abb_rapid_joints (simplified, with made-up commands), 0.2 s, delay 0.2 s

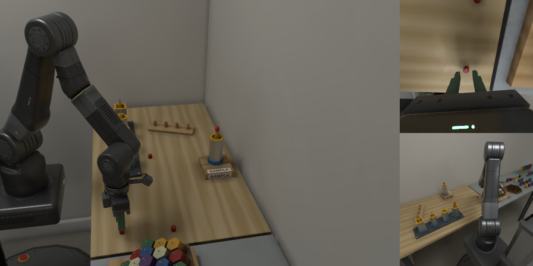R joints 33 36 102 0 42 -41, 372 -281 845, 0 0 -100, 13 -99 0, 29. Torso joints 410. Base. Camera 391 -1177 1672, 20 84 -50, 98 -21 4
MoveAbsJ [33.2,35.5,102.3,0.1,42.2,-40.6], v10, fine, tool0;
g_MoveTo 28.6;
Set_torso [410.3];
Set_base [0.0,0.0,0.0];

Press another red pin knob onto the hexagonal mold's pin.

MoveAbsJ [33.0,37.7,102.5,0.1,39.7,-40.4], v80, fine, tool0;
